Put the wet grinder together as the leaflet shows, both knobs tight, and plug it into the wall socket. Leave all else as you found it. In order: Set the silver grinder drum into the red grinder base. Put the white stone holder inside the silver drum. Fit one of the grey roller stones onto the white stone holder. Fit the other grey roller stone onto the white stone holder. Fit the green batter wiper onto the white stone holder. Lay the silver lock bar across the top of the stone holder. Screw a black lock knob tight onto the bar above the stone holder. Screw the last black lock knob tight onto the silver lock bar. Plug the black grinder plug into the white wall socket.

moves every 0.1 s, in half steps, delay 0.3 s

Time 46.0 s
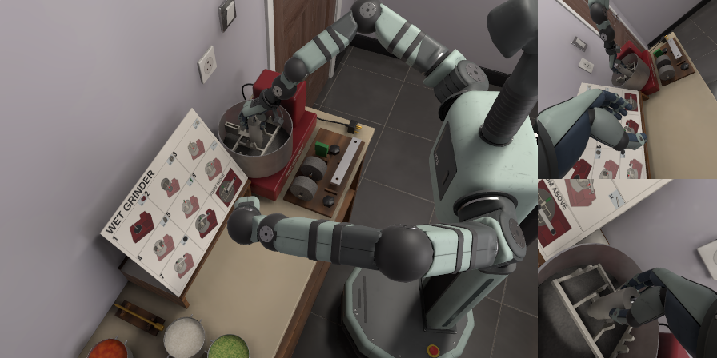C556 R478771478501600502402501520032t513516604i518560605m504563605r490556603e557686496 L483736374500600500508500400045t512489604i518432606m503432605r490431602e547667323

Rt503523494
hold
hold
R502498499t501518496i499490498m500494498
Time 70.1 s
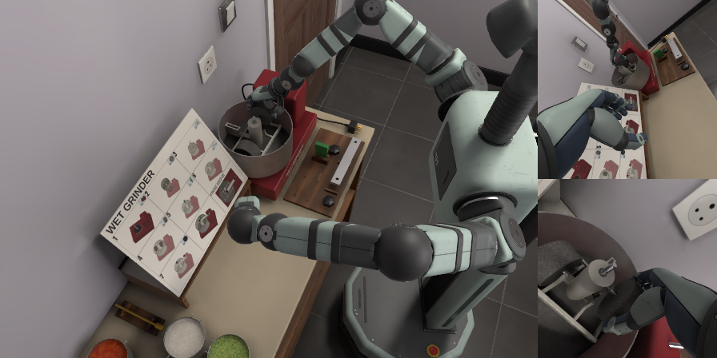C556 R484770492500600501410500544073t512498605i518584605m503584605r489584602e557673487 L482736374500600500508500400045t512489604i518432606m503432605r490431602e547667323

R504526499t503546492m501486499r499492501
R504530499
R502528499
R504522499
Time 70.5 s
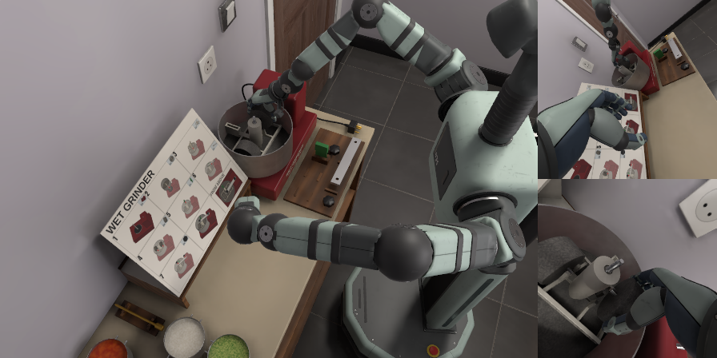C556 R484774492500600501410500544073t512498605i518584605m503584605r489584602e556675487 L482736374500600500508500400045t512489604i518432606m503432605r490431602e547667323

R504516499
R503514497
R503514497
R501512497
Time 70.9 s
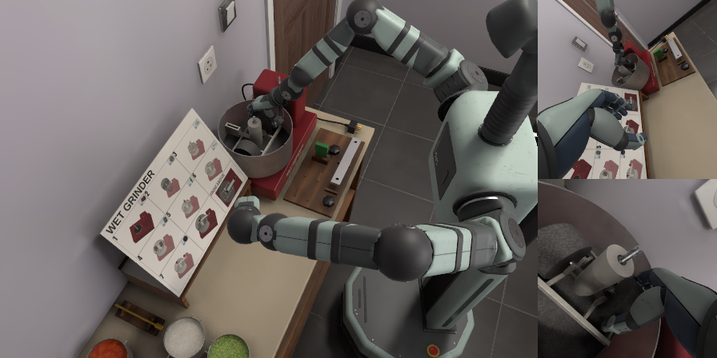C556 R484781492500600501410500544073t514498605i518584605m504584605r488584602e554679487 L482736374500600500508500400045t512489604i518432606m503432605r490431602e547667323

R502510499t500546492i500474501m501486500r501492501
R504504499
hold
hold
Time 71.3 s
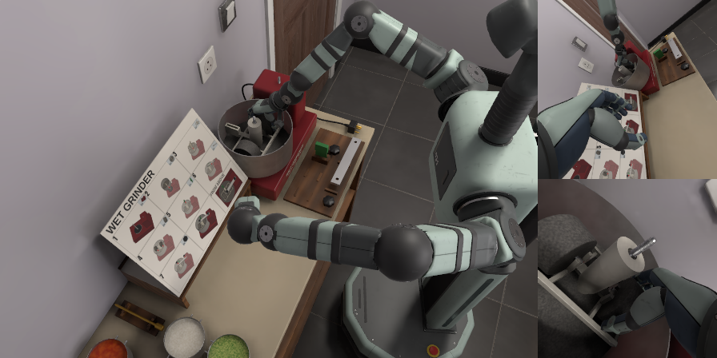C556 R484785492500600501410500544073t514498605i518584605m504584605r488584602e552682486 L482736374500600500508500400045t512489604i518432606m503432605r490431602e548667323

hold
R502496499t500524500i500487502m500493500r500496501
Rt501500500i499500500m500499500r500499500
Rt500499500i500501500m500501500r500501500
hold
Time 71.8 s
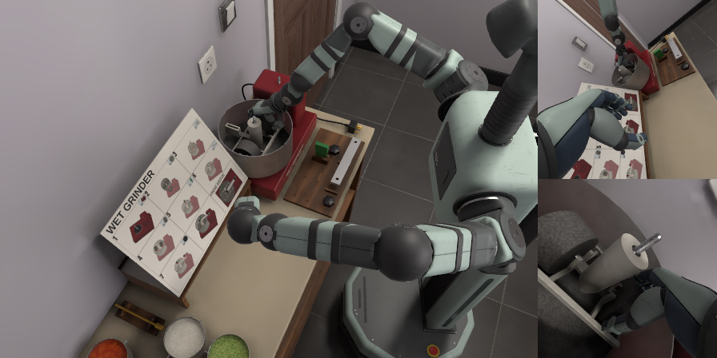C556 R484785492500600501410499544073t513498605i518584605m504584605r489584602e552683486 L482736374500600500508500400045t512489604i518432606m503432605r490431602e547667323

Rt499501500i500501500m500502500r500502500
R504496500t500500501i500501500r500502500
R503480501t500496500i500504499m500504500r500505500
R503460501t500494499i500503499r500504500
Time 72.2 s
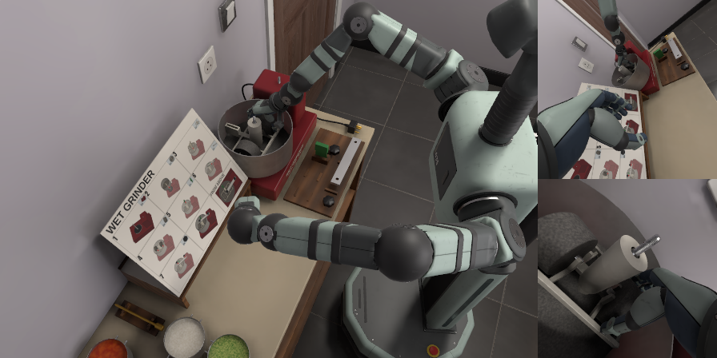C556 R484785492500600501410499544077t513495604i518585605m504585605r489585602e552683486 L483736374500600500508500400045t512489604i518432606m503432605r490431602e547667323

R502436499t500496499r500502500
R504420499502498499500i500499500m499500500
R508414497502494499500i500499500
R514418497504486499500
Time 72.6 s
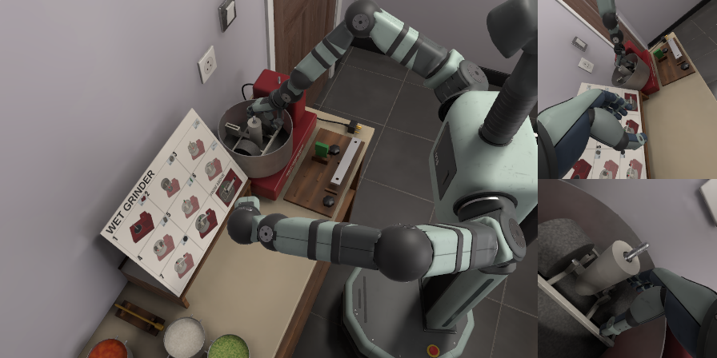C556 R484781492500600501410499544080t513492604i518589604m504589605r489589602e553680486 L482736374500600500508500400045t512489604i518432606m503432605r490431602e547667323

R522440496506476500500
R530462493508464499500
R537480491511456500500
R541490489511450500500
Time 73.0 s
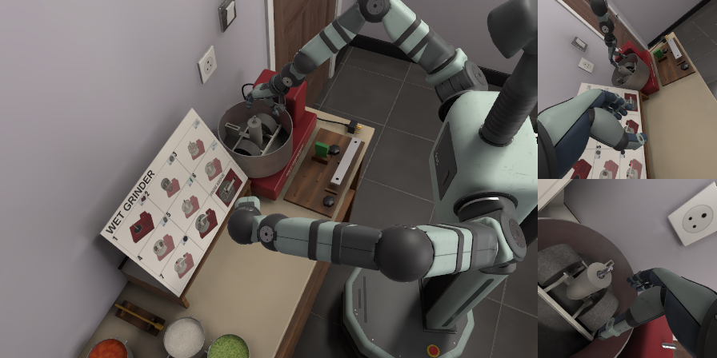C556 R485765491500600503408499540080t513490604i518588604m503589605r489590602e560669487 L483736374500600500508500400045t512489604i518432606m503432605r490431602e547667323

R543494490511448500500e538494535
R543494490513448500500
R543494490513448500500
R545494488513446500500
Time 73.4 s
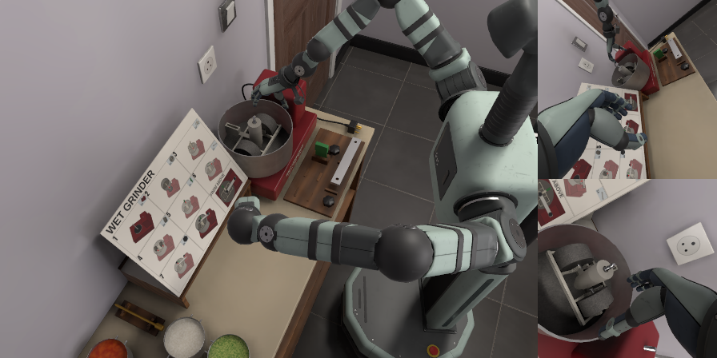C556 R492759490498599510401497510080t513490604i518588604m503589605r489590602e568663491 L483736374500600500508500400045t512489604i518432606m503432605r490431602e547667323

R545496488513446501500
R547498489513448501500
R555502486511448502500
R561508482512448504500
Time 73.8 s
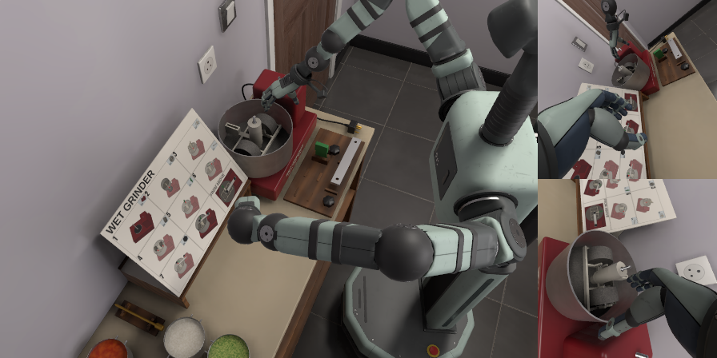C556 R499759489493598517403497477080t513490604i518588604m503589605r489590602e577661497 L483736374500600500508500400045t512489604i518432606m503432605r490431602e547667323

R570516476515448507500
R578524474516450509500
R577528472514452510500
R575536472512456509500e524524532
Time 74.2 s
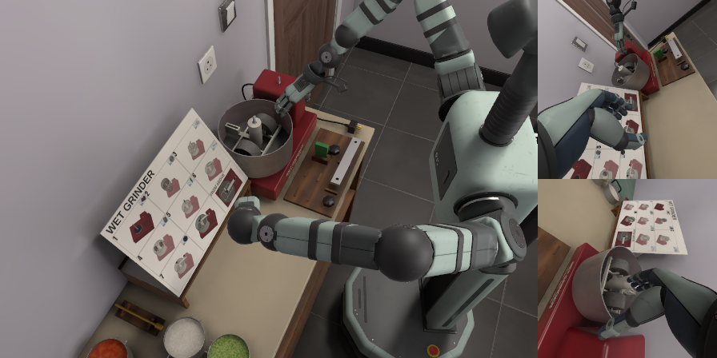C556 R510759486483596522421500439080t513490604i518588604m503589605r489590602e584660502 L483736374500600500508500400045t512489604i518432606m503432605r490431602e547667323

R564550477509464507500
R553566481507474506500
R538574486505486502500
R526572490
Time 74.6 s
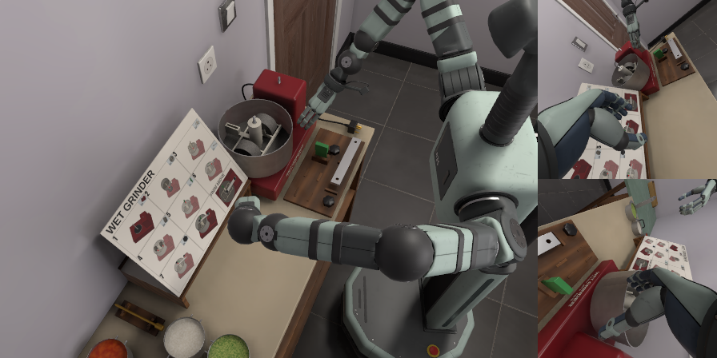C556 R526765480468592523446503416080t513490604i518588604m503589605r489590602e591663507 L483736374500600500508500400045t512489604i518432606m503432605r490431602e547667323

R517558494
R512542493
R509520495
hold
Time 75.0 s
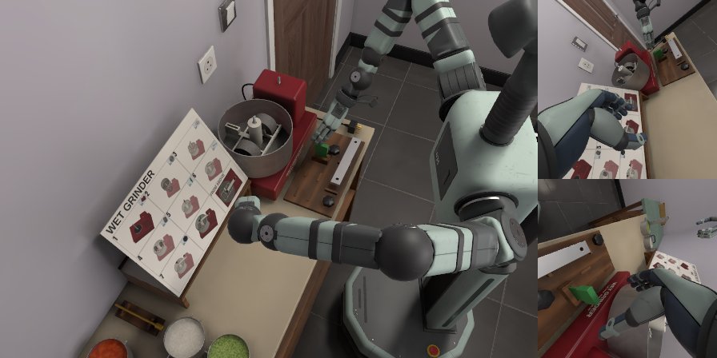C556 R534780478463590522457505410080t513490604i518588604m503589605r489590602e588674514 L483736374500600500508500400045t512489604i518432606m503432605r490431602e547667323

R504498499
hold
hold
Ri500501500r500498500
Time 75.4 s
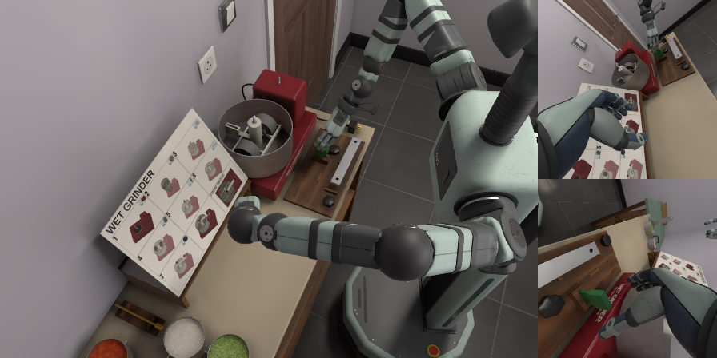C556 R535786477463590523457505410080t513490604i518588604m503589605r489590602e586680516 L483736374500600500508500400045t512489604i518432606m503432605r490431602e547667323

Ri501501500m501500500r500483500
Rt500499500i502501500r501456489
Rm502501500r502448464
Rr502464456
Rr502487465
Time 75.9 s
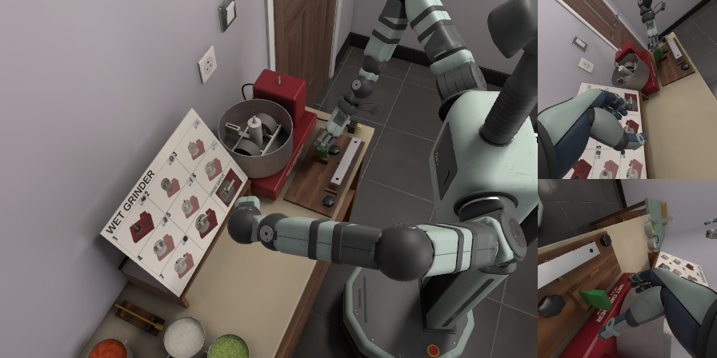C556 R535786477463590523457505410080t513490604i518589604m504589605r489579603e586680516 L483736374500600500508500400045t512489604i518432606m503432605r490431602e547667323

hold
hold
R498518501500498500500t500501500i500496501m500498500r500500498
R494536502501498497500t500505501i500492501m500495500
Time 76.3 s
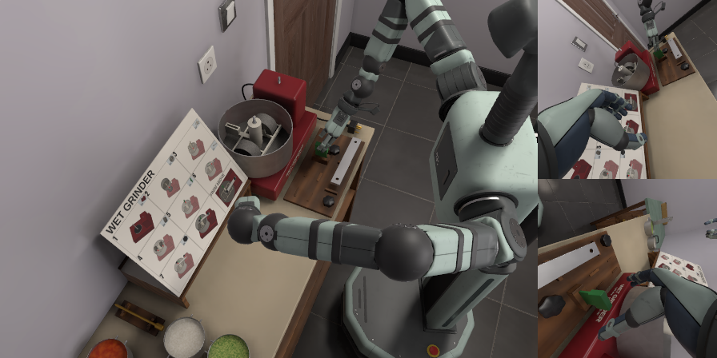C556 R535786477463590523457505410080t513490603i520589604m505590605r492534559e586680516 L483736374500600500508500400045t512489604i518432606m503432605r490431602e547667323

R495546504501498497500t500508501i500489501m500491500
R496546501501498497500t500510501i500489500m500490500
R500544500t499511500i500490500m500489500
R502536499t499511500i500490500m500489500
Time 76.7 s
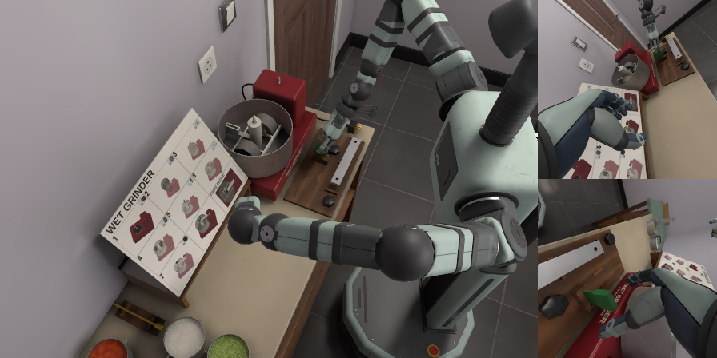C556 R534791477464591523458506410079t513492604i520583605m505586605r492534556e584683516 L483736374500600500508500400045t512489604i518432606m503432605r490431602e547667323

R504520499t500511500i500489500m500489500
Rt500511500i500489500m500489500
Rt500511500i500495500m500489500
Rt500504500i500496500m500495500
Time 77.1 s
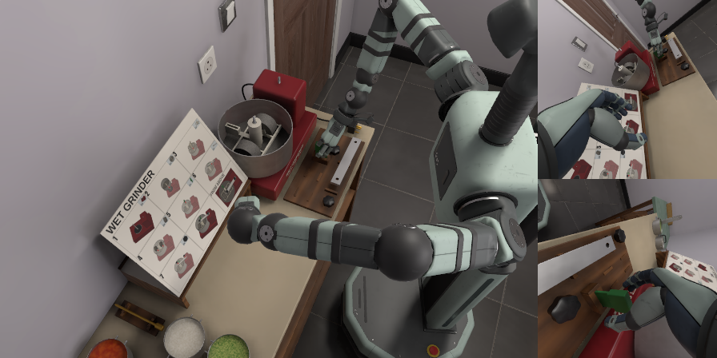C556 R534799478465591523458507409053t512505604i520570605m505573605r492534555e579691517 L483736374500600500508500400045t512489604i518432606m503432605r490431602e547667323

Rt500503500m500496500
Rt500502500i500498500
R500500500t501516496i499492498m500491497r500500498
Rt500502500i500499500m500499500r500499500
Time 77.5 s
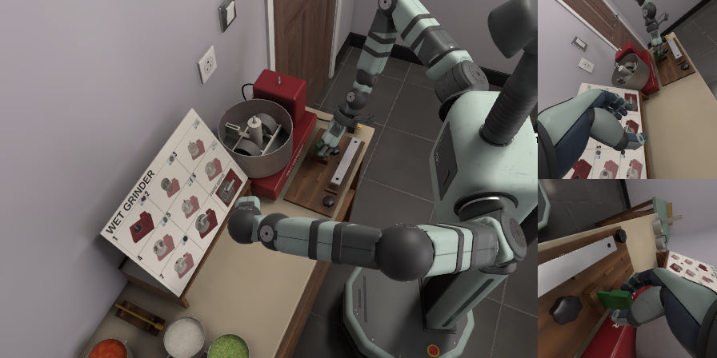C556 R534800478465591523458506409034t513515605i520562605m505562605r492534555e579692517 L483736374500600500508500400045t512489604i518432606m503432605r490431602e547667323

hold
Ri501504501r500500501
hold
hold
Rt500504500i500496500m500496500
